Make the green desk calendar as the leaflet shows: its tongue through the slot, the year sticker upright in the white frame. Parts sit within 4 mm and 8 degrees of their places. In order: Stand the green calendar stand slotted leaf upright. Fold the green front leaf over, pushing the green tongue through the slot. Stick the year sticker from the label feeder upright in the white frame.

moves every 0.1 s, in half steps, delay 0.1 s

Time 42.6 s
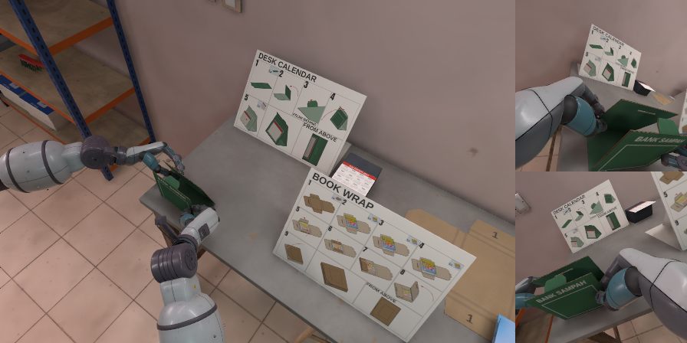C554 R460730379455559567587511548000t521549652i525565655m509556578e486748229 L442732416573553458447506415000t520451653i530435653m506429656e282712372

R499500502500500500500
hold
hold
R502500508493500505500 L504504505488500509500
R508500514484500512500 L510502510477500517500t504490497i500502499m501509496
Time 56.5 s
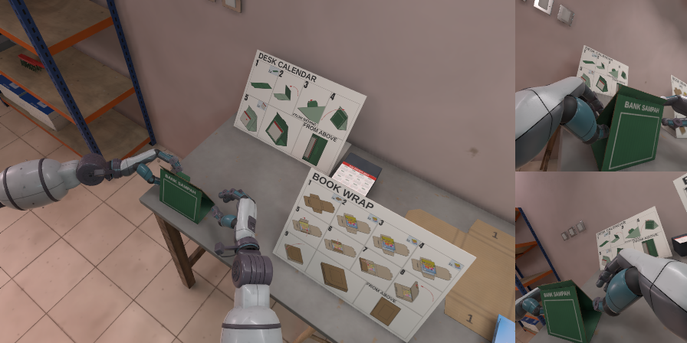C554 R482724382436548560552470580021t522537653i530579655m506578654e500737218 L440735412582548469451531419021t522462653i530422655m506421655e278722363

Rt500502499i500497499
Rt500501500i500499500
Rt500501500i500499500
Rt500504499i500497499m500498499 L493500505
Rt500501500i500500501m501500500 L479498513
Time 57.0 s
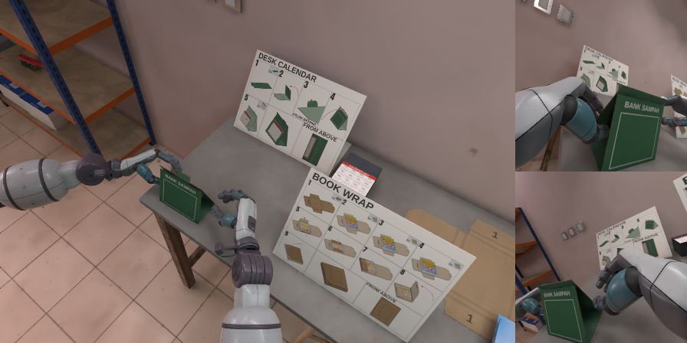C554 R482724382436548560552470580017t522539653i530576654m506577654e500737218 L440735412582548469451531419021t522462653i530422655m506421655e278722363

R499502502i500501500m500501500 L465496521
R498502503503500499500 L459496523
L459480527503502499500
R499502502 L457448535506504501500
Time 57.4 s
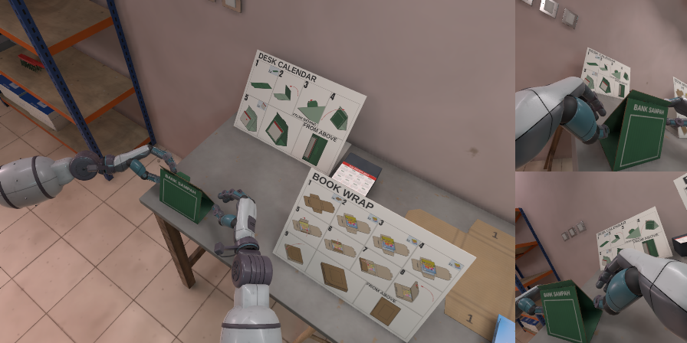C554 R482724382436547560552469580017t522540653i530576654m506577654e499737218 L433734416582548469451532419021t522462653i530422655m506421655e275722361

R499500502 L463426541515510502500
R497502501 L478434538526516503500
L496452535532520504500
R498504503 L507460532535520504500
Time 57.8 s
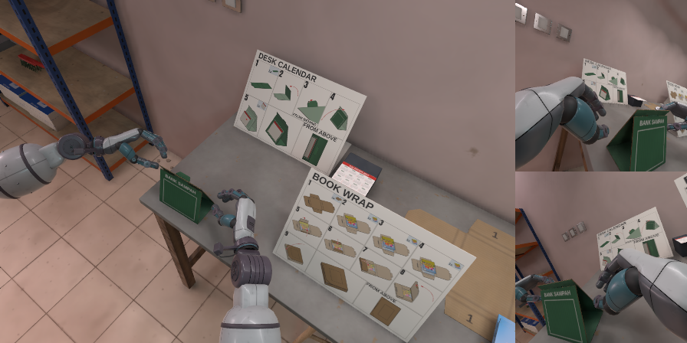C554 R481724382436547561552469579017t522540653i530576654m506577654e499738218 L427722424579553469444541428021t522462653i530422655m506421655e275724360

R500502504500498500500 L510462531536520505500
L509466528536520505500
R500500500 L508462530535518504500
R499502502 L509466528534518505500e540488532
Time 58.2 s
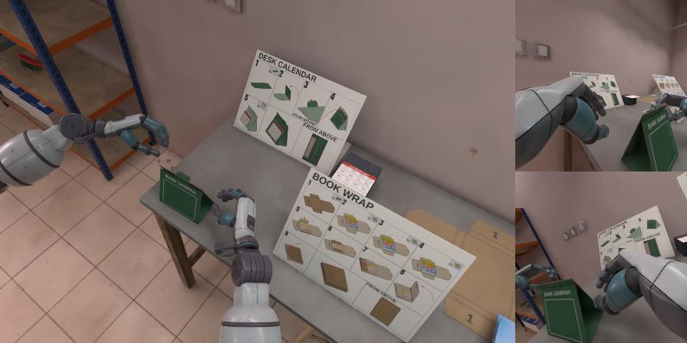C554 R481725383435547560551469580017t522540653i530576654m506577654e499738219 L428716429573562473435553445021t522462653i530422655m506421655e284727365

L509466528534520505500e540484534
R499500502501500498500 L509464528536520505500e540482534
R499502502 L508466527535520504500
L508464527535520504500
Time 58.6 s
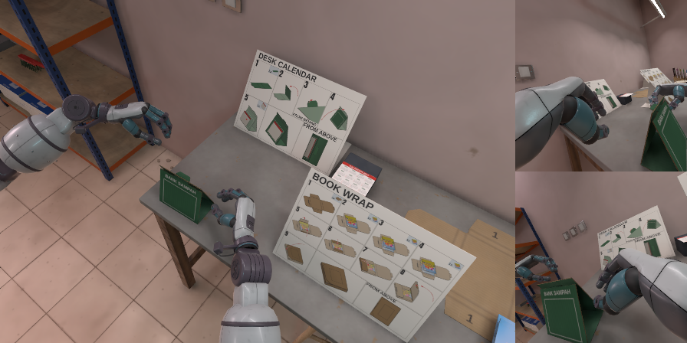C554 R481725383436548560551468580017t522540653i530576654m506577654e499738219 L430709436567571481427562472021t522462653i530422655m506421655e293724372

R499502502 L508466527534520505500
R499502502 L509466528535518506500
R497504505 L507470525532516504500
R493506508503498499500 L505478519523512504500
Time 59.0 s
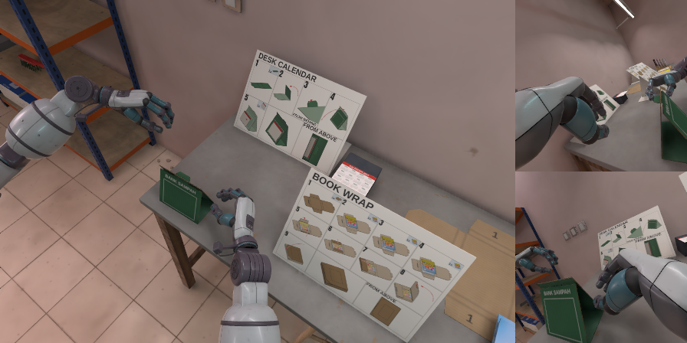C554 R481725384436548560551468580017t522540653i530576654m506577654e499738220 L432702442563577490422563497021t522462653i530422655m506421655e302720378

R492506509 L503486511513508501500
R494504506 L502492505506504501500
L501496503504502500500
hold
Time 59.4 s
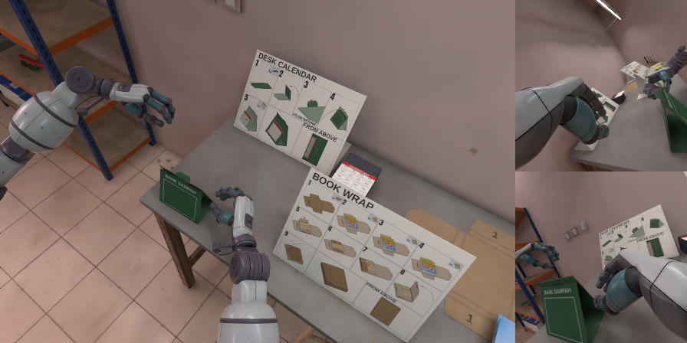C554 R479726385435547560550467580017t522540653i530576654m506577654e498739221 L432699444561579493422562507021t522462653i530422655m506421655e306718381

R500500500 L500500500
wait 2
Lt500501501i500498501m500501499
Lt499512502i498485503m500509493
Lt499530503i495469503m501523471
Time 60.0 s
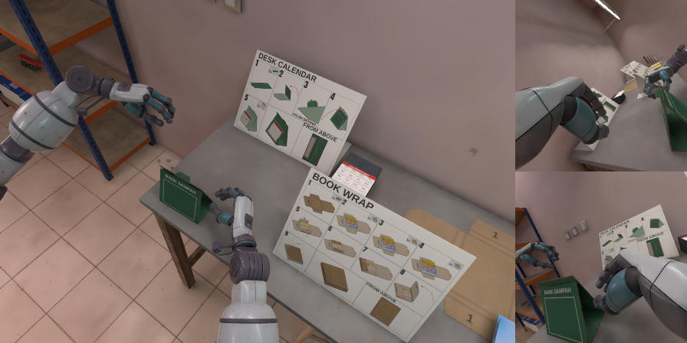C554 R479726385435547560550467580017t522540653i530576654m506577654e498739221 L432699444561579494422562508021t521463653i530421655m506421655e306718381

Lt500539500i494457498m502521454
Lt501538497i494468496m502512451
Lt501525496i496479495m501504471
hold
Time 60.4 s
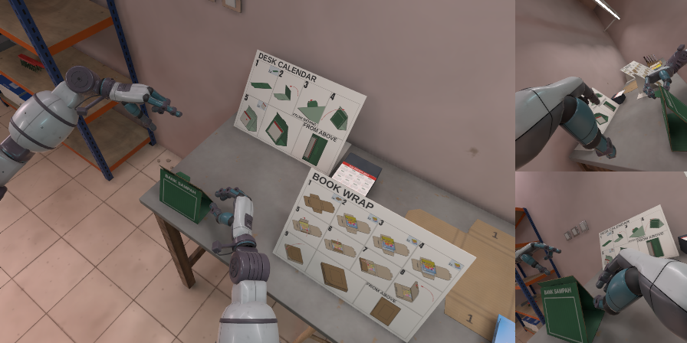C554 R479726385435547560550467580017t522540653i530576654m506577654e498739221 L432699444561579494422562508074t521505654i523376655m508445602e306718381

Lm500500494
Lm500499496
R494504506 L514498499t500492501i500503501
R486512513 L541496496500498500500t500488501i500507502
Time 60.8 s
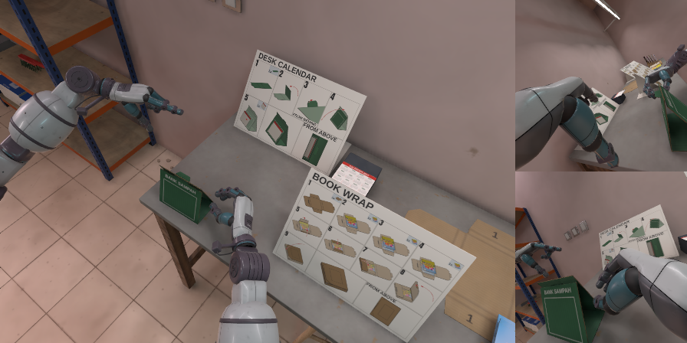C554 R479726385435547560550467580017t522540653i530576654m506577654e498739221 L432699444561579494422562508085t522513652i522370653m508446593e306718381

R477518519 L567496492t500487501i500510502
R476520521e490504517 L576496492500498500500t499489500i499510501
R476518521 L576494492501496498500t499489500i499509500
R476516521 L572492490t500489500i500509500
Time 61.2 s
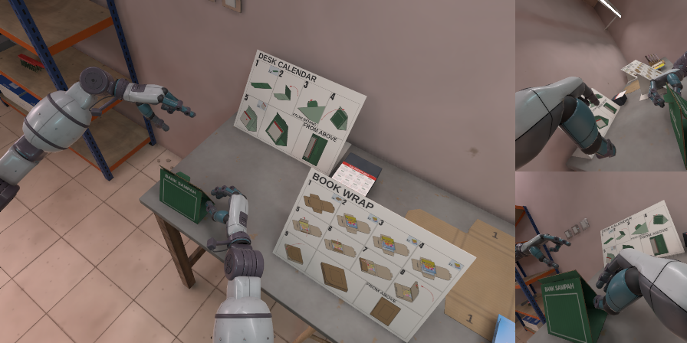C554 R475730389435547560550467580017t522540653i530576654m506577654e496740224 L445698443561579494421562507063t521497653i521382655m508446593e314718383

R477516519 L568494490t500489500i500510500
R481514517 L561494493499498497500t500489500i500511500
R486512513 L546496496t500489500i500511500e529500505
R491508508 L530500496501498498500t500491500i500510500
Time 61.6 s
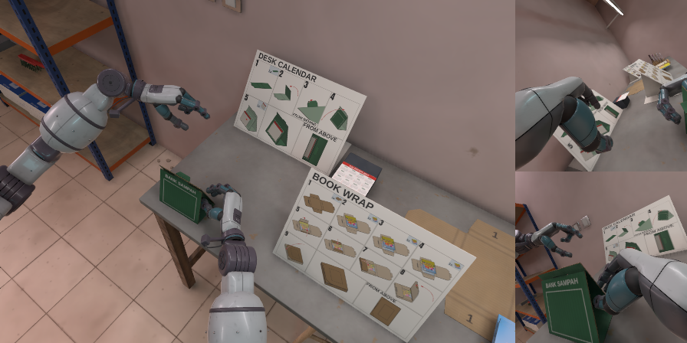C554 R471732393435547560550467580017t522540653i530576654m506577654e493741227 L458697441562578495422562505043t521484653i521395655m508446593e325719385

R495504504 L512496500t500492500i500510500
Lt500492500i501511500
L500498500t500492500i501511500
Lt500491500i501511500
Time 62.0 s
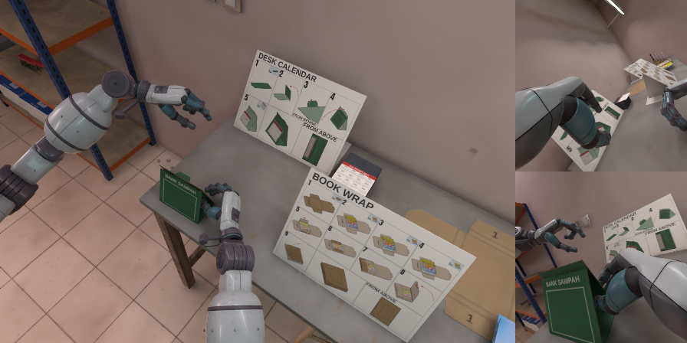C554 R470733394435547560550467580017t522540653i530576654m506577654e493742229 L461697441563578496422563505026t521474653i522408655m508446593e327718385

Lt500491500i501511500
Lt500490500i501511500
Lt500495500i500506500
Lt500497500i500505500
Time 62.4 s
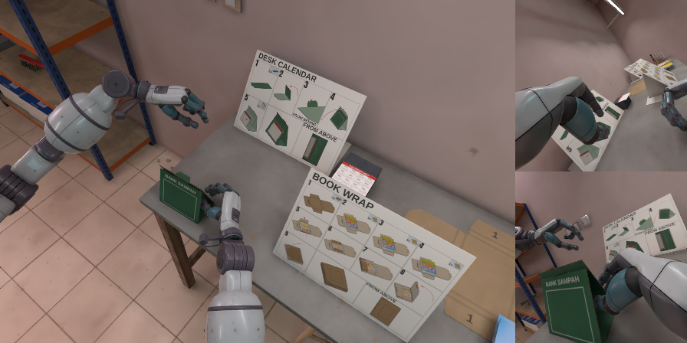C554 R470733394435547560550467580017t522540653i530576654m506577654e493742229 L461697441563578496422563505009t521463653i523421655m508446593e327719385

Rm500499500 L503500499
Rt500504500i500497500m500496500 L526502494500498500500t500501500i500502500
Ri500496500m500495500 L556504486t500499500
R500500500t500504500m500495500 L578506480499496497500t500498500
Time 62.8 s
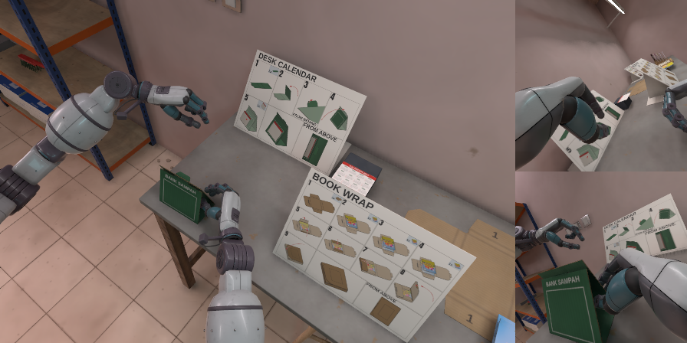C554 R470733394435547560550467580015t522540653i530576654m506576654e493742229 L462697441563578496422563505006t521462653i524424655m508446593e328719385

Rt500504500i500496500m500495500 L583506480
Rt500504500i500496500m500495500 L582506482499496497500
Rt500504500i500496500m500495500 L580506481501496498500t500499500
Rt500504500i500496500m500495500 L581506479502496497500
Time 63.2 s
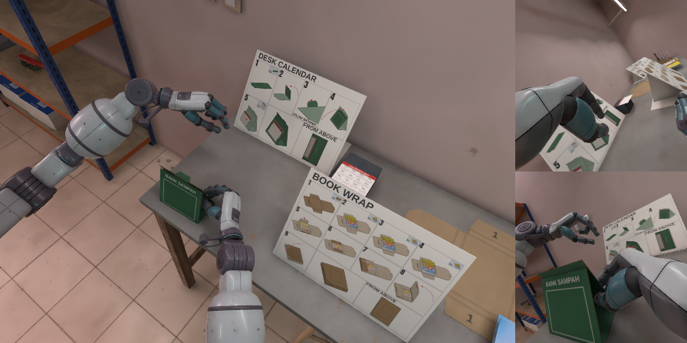C554 R470733394435547560550467580003t522546653i530570654m506569654e493742229 L480698437564577497423564503004t521460653i524425655m508446593e340720385

R501500498t500504500i500496500 L581506479502496497500
R511490476500504500500t500499500i500496500m500500499 L582506482
R520476449500510500500t500507497i500497498m500497498 L582506482501496498500e559496494
R530476423500514500500t501517494i500492496m501494497 L581504479501496498500
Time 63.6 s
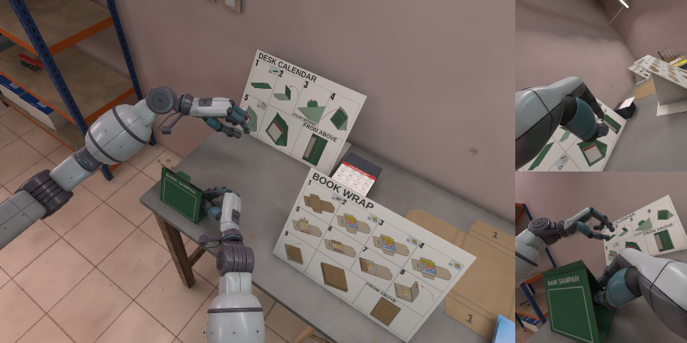C554 R471732391436547561552467579000t522546654i530567655m506567654e493743227 L496699433565576498424565502004t522459653i524425655m508446593e352721384

R534484411500514500500t503526490i499487494m501492497 L580504476501496498500
R537498406500516500500t502523491 L579508478502496497500
R539500407500516500500i499486494m500492496 L581512479500496496500
R541502408500514500500 L581516479499496497500
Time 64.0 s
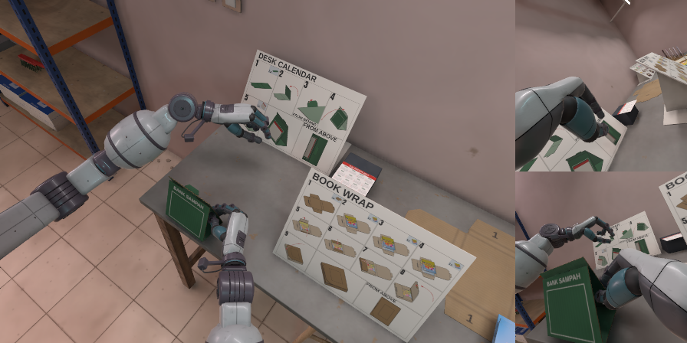C554 R479729374444547568560467573000t522550653i529567654m506566654e492748211 L513700429566575500425566500004t522459653i524425655m508446593e365720382

R546500411500514500500 L579514478501496498500
R555502419500512500500 L577514477501496498500
R563504425500510500500e514482418 L578518475501496498500
R573504431500508500500 L577520477502494497500
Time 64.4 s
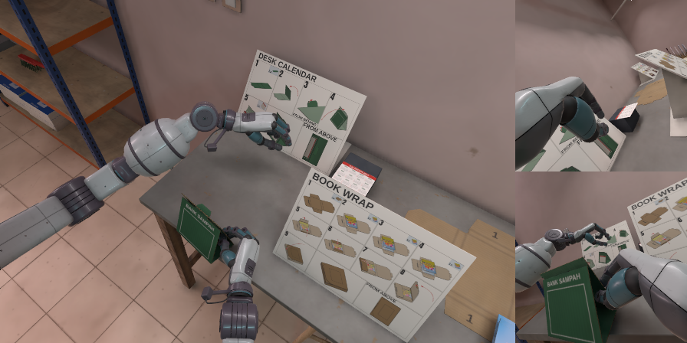C554 R489730357451547573567467567000t522550653i529567654m505566654e489752193 L528703424567574501426567498004t522459653i524425655m508446593e378720378

R575508432500506500500 L578520475
R574508434499506502500 L577526474501496498500
R573506436500506500500 L577522474501496498500
R563504446500506500500 L576524476501496498500
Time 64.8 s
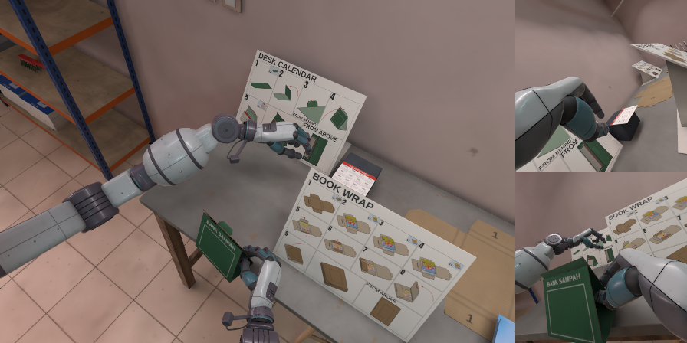C554 R504731343454548575570467563000t522550653i529567654m505566654e494746178 L544708420568573503427568497004t522459653i524425655m508446593e390719373

R549504459500504500500 L576522476501496498500
R530502476 L565522479499496497500e551486476
R517502487500502500500 L551516483
L532512493501498498500
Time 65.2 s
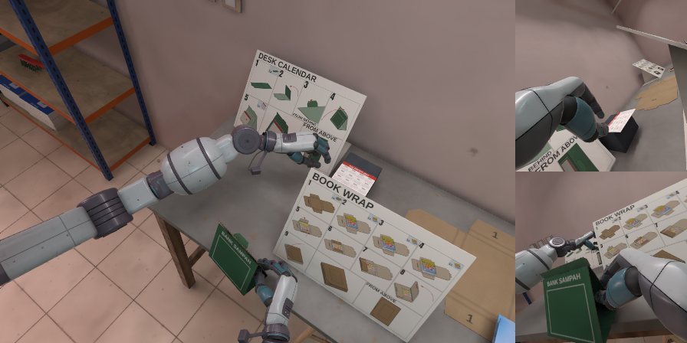C554 R513731336456547576571467562000t522550653i529566654m505566654e496740168 L559712415569572504428569495004t522459653i524425655m508446593e402717367

L519504495
R500500500
L503502499
hold
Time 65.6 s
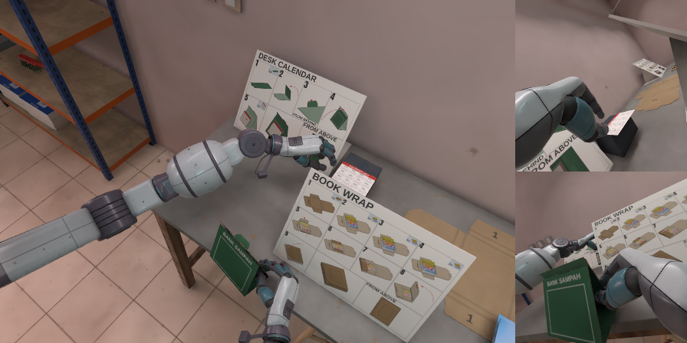C554 R513732335457547577572467561000t522550653i529566654m505566654e496740168 L562713414569572504428569495004t522459653i524425655m508446593e406715365

hold
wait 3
R498498499
hold
hold
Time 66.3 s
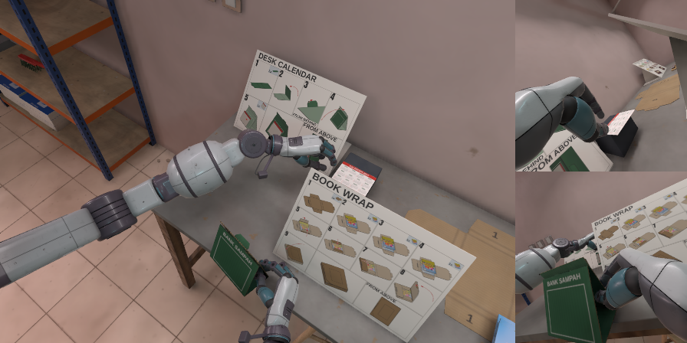C554 R513731335457547577572467561000t522550653i529566654m505566654e496740168 L562713414569572505428569495004t522459653i524425655m508446593e406715365

hold
L499530493501496489500t500502500i500498500
L499556486501494478500t500505500i500495500
R500502500 L500568484501494478500
L501542489502496480500
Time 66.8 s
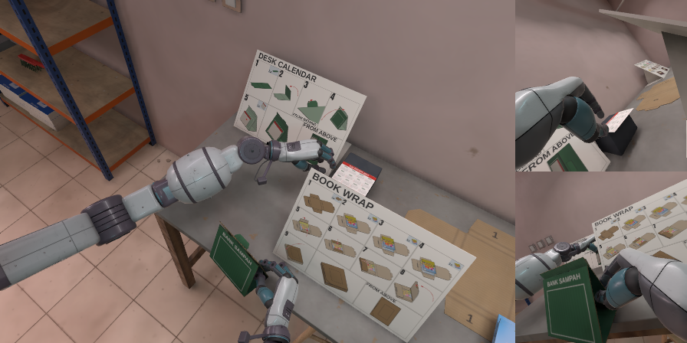C554 R513731335457547577572467561000t522550653i529566654m505566654e496740168 L562718413574568506433574494006t521461653i524423655m508446593e405722362

L501522494501496489500i499499500
L500514496
L501504498501500498500
L500504500501500498500
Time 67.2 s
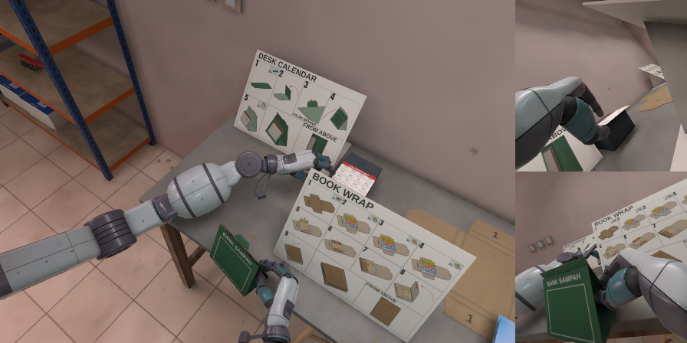C554 R513731335457547577572467561000t522550653i529566654m505566654e496740168 L563724412579561509440579493011t521464653i523420655m508446593e405729357

hold
hold
hold
L511506504500502500500
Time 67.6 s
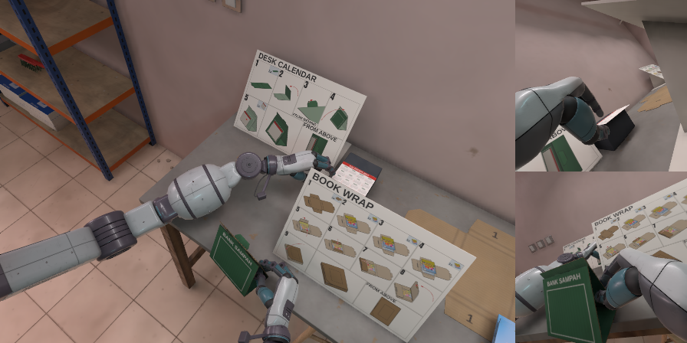C554 R513732335457547577572467561000t522550653i529566654m505566654e496740168 L563724412579560509440580493011t521464653i523420655m508446593e405730356

L524512507499506497500
L533512507500506496500
L534512505
L531506506501502498500
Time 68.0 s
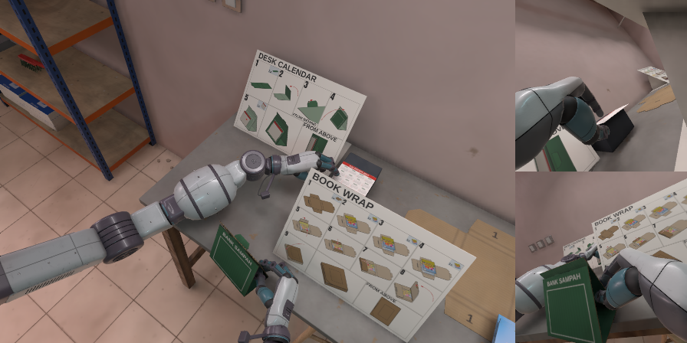C554 R513732335457547577572467561000t522550653i529566654m505566654e496740168 L567726413581558506442581495011t521464653i523420655m508446593e411726354

L524502502501500498500
L515500502
L509504500
L504500500500500500500
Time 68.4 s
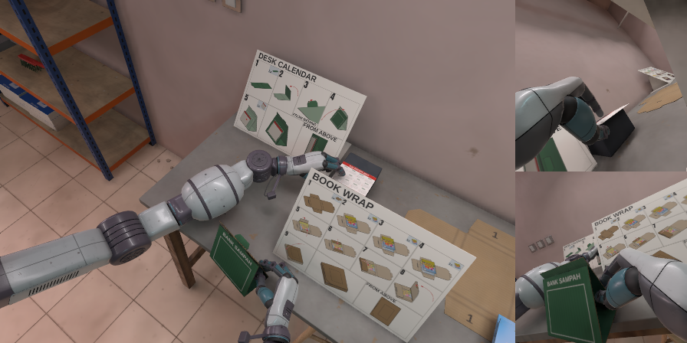C554 R513732335457547577572467561000t522550653i529566654m505566654e496740168 L572727413581558506443582496011t521464653i523420655m508446593e418721351

hold
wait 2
Rt501521492i500487495 Lt500498500i500503500
Rt501519492i500488495 Lt500495500i501506500
Rt501518493i500489496m501493497 Lt500495500i501506500
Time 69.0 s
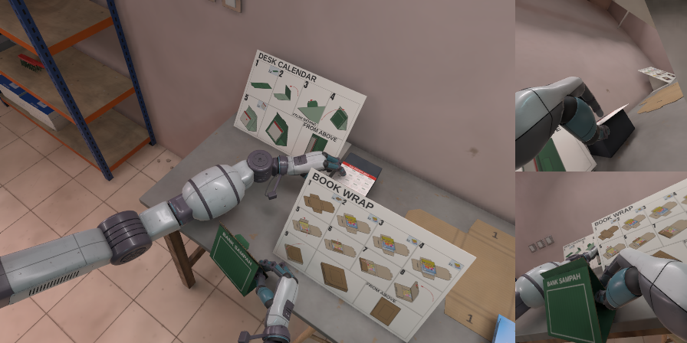C554 R513732335457547577572467561000t522550653i529566654m505566654e496740168 L572727413582558506443582496010t521464653i523420655m508446593e419720351

Rt501517494 Lt500495500i501507500
Ri499490496m501494497 Lt500495500i501506500
Rt501516494 Lt500495500i501506500
Lt500495500i501507500
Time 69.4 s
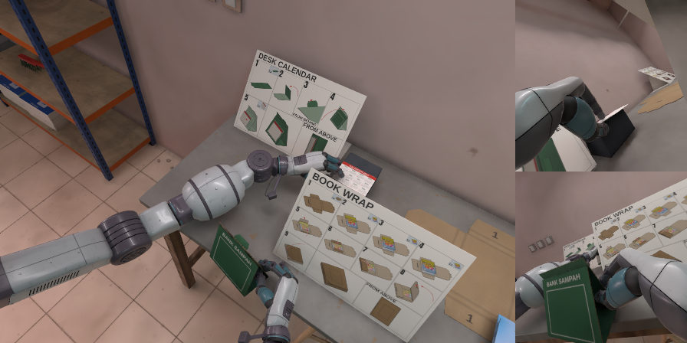C554 R513732335457547577572467561000t522549653i530566654m506566654e496740168 L572727413582558506443582496000t522458653i524428655m508446593e419720351

Lt500495500i500503500
Lt500496499i501506498m500500499
Lt501490496i502512495m500500496
Lt501485494i503518492
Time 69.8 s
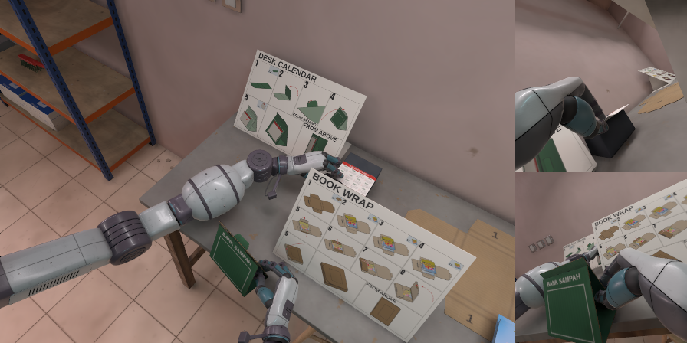C554 R513731335457547577572467561000t522549653i529567654m506566654e496740168 L572726413582557506443582496000t522454654i525431656m508446593e419720351

Lt501485494i503519492m500500496
L500502500t501488496i503520493m500500496
L501494498502500504500m500500496
L505484496506500510500m500500496
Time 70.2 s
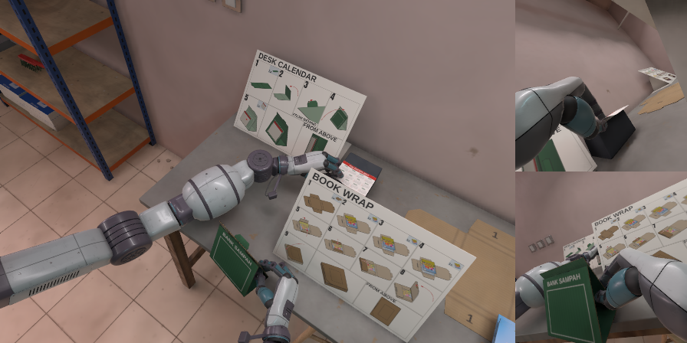C554 R513731335457547577572467561000t522549653i529567654m506566654e496740168 L572726413582557506443582496000t522450652i525432655m508446588e419720351

L509476492512500519500m500500496
L511470488517500526500i503518493m500500496
L512470486522500531500t501486495m500500496
L514470487522500531500e501438535
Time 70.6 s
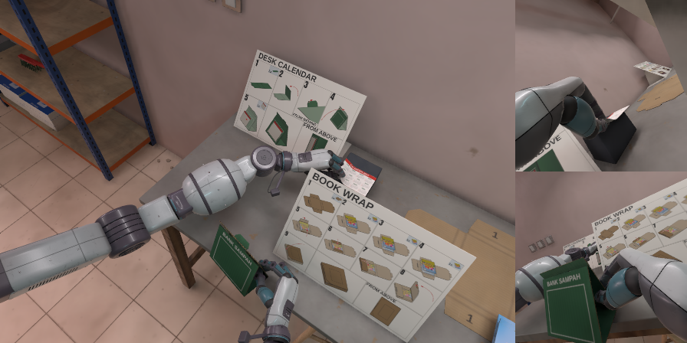C554 R513732335457547577572467561000t522549653i529567654m506566654e496740168 L574723412575565511435576501000t521451652i525435655m508445583e418716355

L510468490515500522500t502486495m500499497
L508462491507502508500
L509456489497504489500
L511442488492506473500
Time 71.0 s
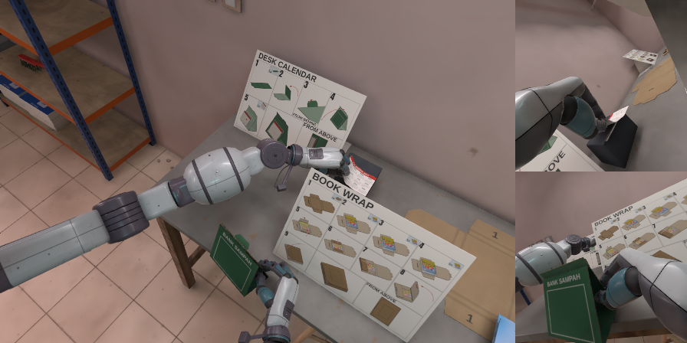C554 R513731335457547577572467561000t522549653i529567654m506566654e496740168 L576717410565573519424565509000t521450652i525436655m508445579e418707359

L507424488493508468500
L496410491493508471500
L463414504496506479500
L429432520498506487500
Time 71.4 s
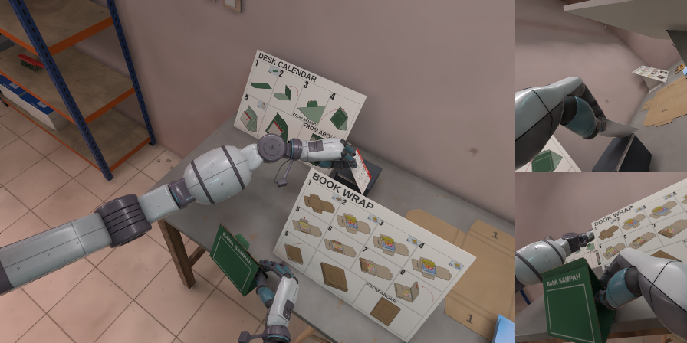C554 R513732335457547577572467561000t522549653i529567654m506566654e496740168 L577702408578561512438578509000t521450652i525436655m508444578e419709357

L405448534499508490500e424536549
L397456536499510490500e423534546
L395466535499512490500e423534539
R498498503499500502500 L395468535499512490500
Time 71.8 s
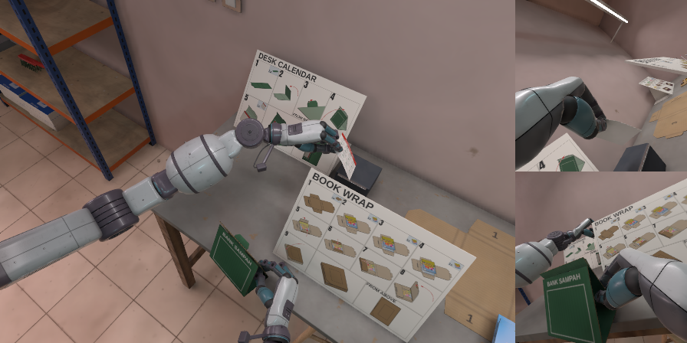C554 R513732335457547577572467561000t522549653i529567654m506566654e496740168 L561690413583555508444582511000t521450652i525436655m508444578e406715365

R479498525491502511500 L394472536499512490500
R458496550484506523500 L393476538497514489500
R445494565479508529500 L393480538498514487500
R444494567478510531500 L390482539498514487500
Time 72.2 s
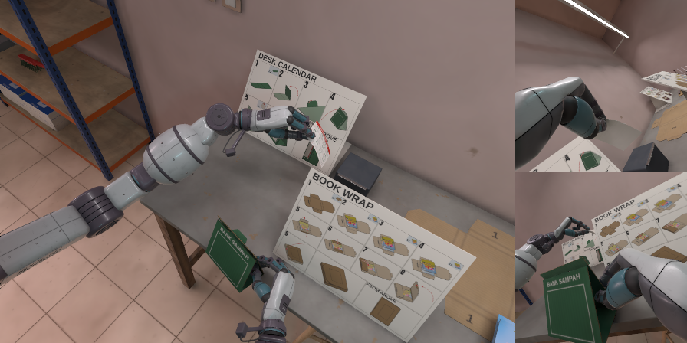C554 R509731339454548575575475562000t522549653i529567654m506566654e494744174 L540684419587549502451586515000t521450652i525436655m508444578e392722371

R445492565478510531500e488524594 L392482536500514488500t503487496
R446494563478510531500 L392480536499514490500
R451496566479508529500 L391480530498514487500e443512516
R457502572477506528500 L389488522497514489500e438520513
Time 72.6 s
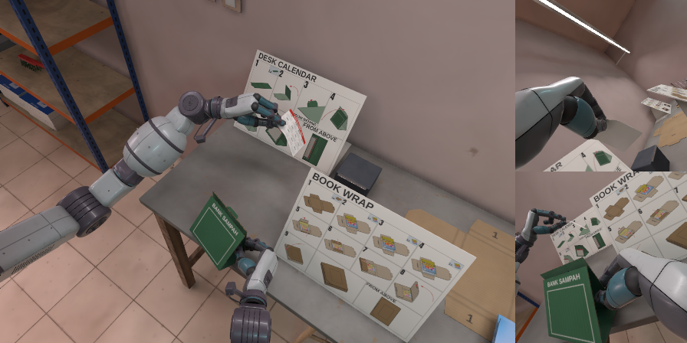C554 R498730352448547571581502558000t522549653i529567654m506566654e491750193 L519679426591542494460590518000t521450652i525435655m508444578e381726373

R466506580476504530500 L388496503499514490500e432534503
R474508582476502530500 L392506480499512490500e430548490
R479508582478502531500 L400514457499512490500e424556480
R480510583478502531500 L405520444498512492500
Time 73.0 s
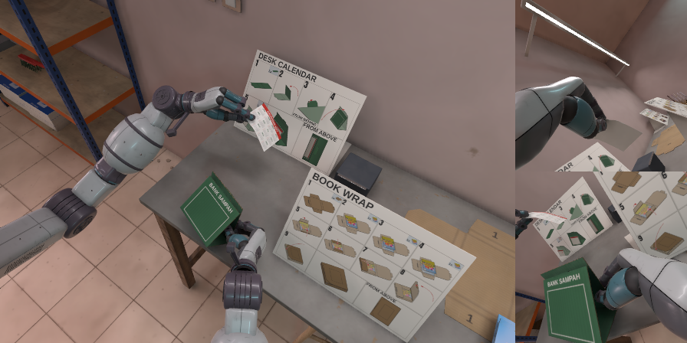C554 R490731368440546565580528553000t522549653i529567654m506566654e490750213 L497678427593535487468592520000t521450652i525435655m508444578e367733374

R478514587478502531500 L407524438499510493500
R480518588477500528500 L408526436499510493500
R481520574483500522500 L409526434499510493500e426556460
R487520555487502515500 L408524436498512492500e427550459
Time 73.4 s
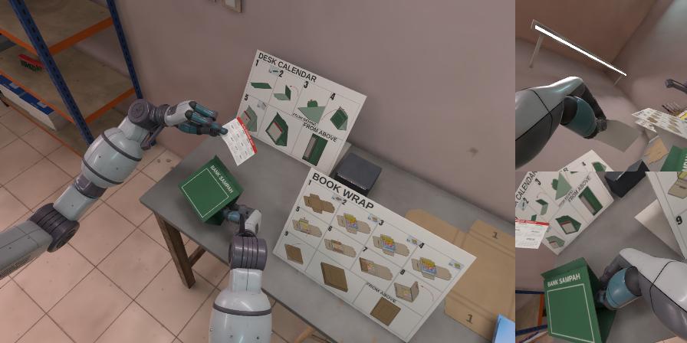C554 R485734384431541559571553547000t522549653i529567654m506566654e488744234 L478681415593530481474594522000t521450652i525435655m508444578e352745368

R492516535492502509500 L409524434498512492500e429548455
R495508520 L412522436499510493500
R499506511499502502500 L430518449498508495500t504487495
R499504506 L451512465500508496500
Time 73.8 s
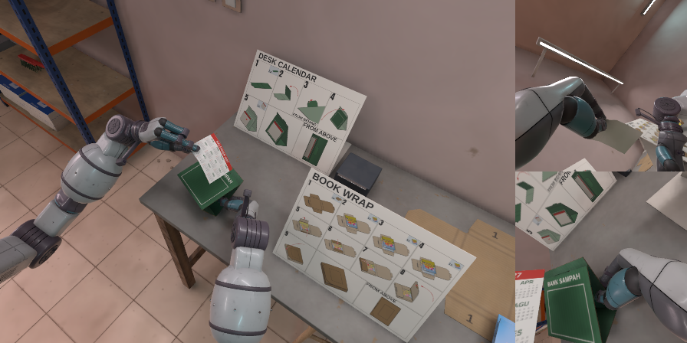C554 R483737393427539556566561543000t522549653i529567654m506566654e485742244 L460686402594526476480595523000t521450652i525435655m508444578e337755359

L472508480499506497500
L487508490
L495504497
L497500498
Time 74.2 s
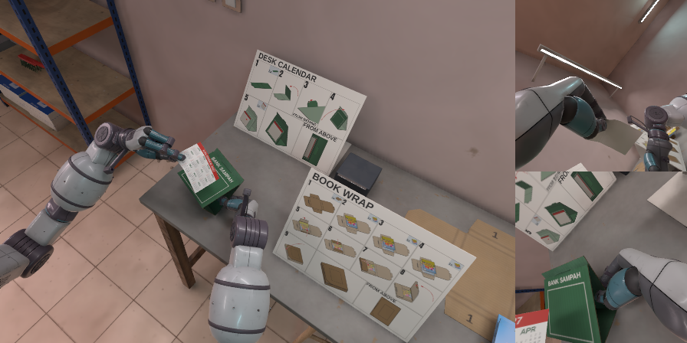C554 R483737394428539557566562542000t522549653i529567654m506565654e485742244 L453688397594524474482596523000t521450652i525436655m508444578e332758354

L498500499500502500500
hold
hold
hold
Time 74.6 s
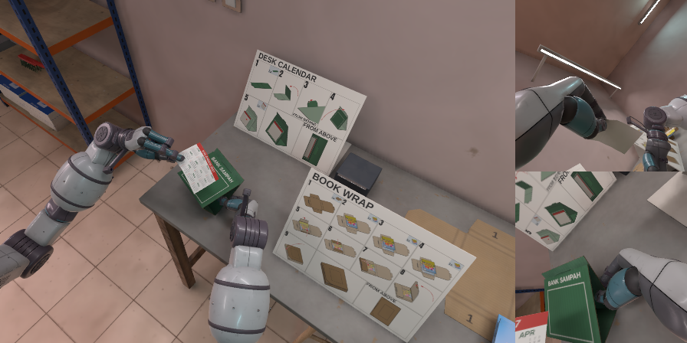C554 R483737394428539557566562542000t522549653i529567654m506565654e485742244 L453688396593524473483596523000t521450652i525436655m508444578e332758354

R500502500t501515495m500495498 L507518504496498502500
L512536507495496504500
R500504500 L517550507494496506500e494510487
R500506500 L514548508e495510488
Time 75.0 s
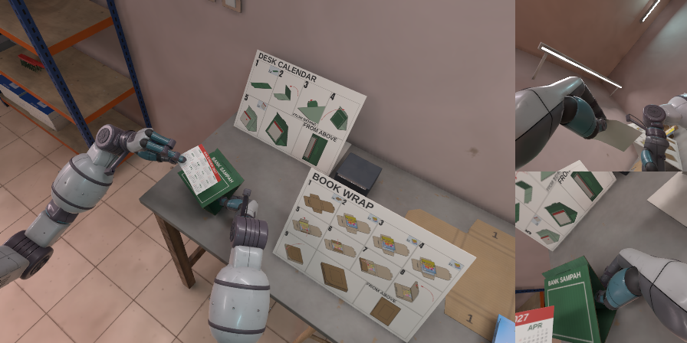C554 R483737394428539557566562542000t522549653i529567654m506565654e485742244 L454691397593524473481596521000t521450652i525436655m508444578e332759353

L510548506498498503500
L508544502
L502538504504498505500
L500532509509498505500
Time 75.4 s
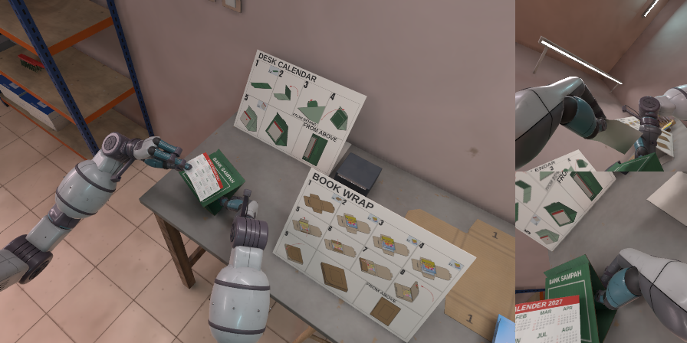C554 R483738394428539557566562542000t522549653i529567654m505565654e485742244 L456701398593526474479596519000t521450652i525436655m508444578e332762350

L496524511515498511500
L496522511518498513500
L493516512522496517500
L493516512526496519500
